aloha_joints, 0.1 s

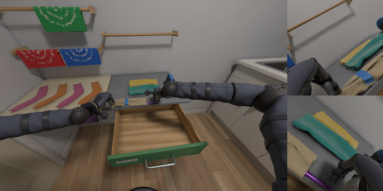R joints 97 34 -104 102 51 -60 75, 613 -86 826, 12 2 -99, 98 15 12, 21, tips 15 28 125, 23 64 126, 6 65 126, -10 40 66, -21 39 60. L joints 93 65 -112 124 -3 -41 101, 576 190 849, 55 -23 -81, -79 18 -59, 0, tips 21 -44 80, 17 -46 124, 7 -43 75, -10 -40 66, -22 -39 60. Torso joints 536. Base. Head 0 39. Camera 136 0 1258, 78 0 -63, 0 -100 0
[1.617, 1.128, -1.950, 2.162, -0.055, -0.717, 1.764, 0.00, 0.021, -0.044, 0.080, 0.017, -0.046, 0.124, 0.007, -0.043, 0.075, -0.010, -0.040, 0.066, -0.022, -0.039, 0.060, 1.696, 0.593, -1.822, 1.785, 0.885, -1.047, 1.303, 0.22, 0.015, 0.028, 0.125, 0.023, 0.064, 0.126, 0.006, 0.065, 0.126, -0.010, 0.040, 0.066, -0.021, 0.039, 0.060, 0.536, 0.000, 0.000, 0.000, -0.001, 0.681]

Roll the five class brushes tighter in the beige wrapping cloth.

[1.617, 1.128, -1.950, 2.162, -0.055, -0.717, 1.764, 0.00, 0.021, -0.044, 0.081, 0.017, -0.047, 0.125, 0.007, -0.043, 0.074, -0.010, -0.040, 0.066, -0.023, -0.039, 0.060, 1.688, 0.593, -1.824, 1.783, 0.876, -1.044, 1.307, 0.22, 0.015, 0.029, 0.125, 0.023, 0.064, 0.126, 0.006, 0.065, 0.125, -0.009, 0.040, 0.066, -0.021, 0.039, 0.060, 0.536, 0.000, 0.000, 0.000, -0.002, 0.681]
